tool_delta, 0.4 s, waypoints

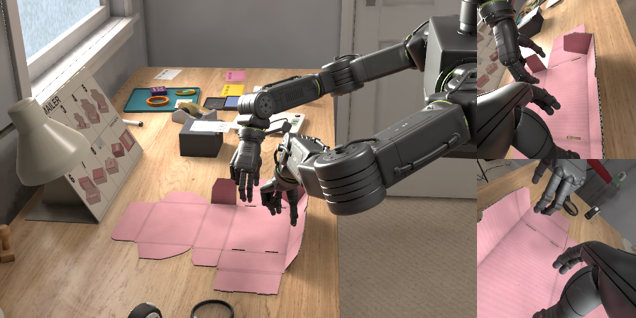R 15 758 1438, 2 100 6, -32 6 -95, 61, tips 13 2 105, 20 76 105, 5 76 105, -9 33 56, -18 33 50. L 84 743 1286, 5 99 -10, 46 -12 -88, 61, tips 13 -3 104, 20 -76 105, 6 -76 105, -8 -34 55, -18 -32 50. Base. Camera 1590, -1 43 90, 100 2 0

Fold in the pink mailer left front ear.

R504519549494501501499t500501500i500499500m500500500r500500500l500500500 L515564510498505461499t500500500i500501500m500500500l500500500
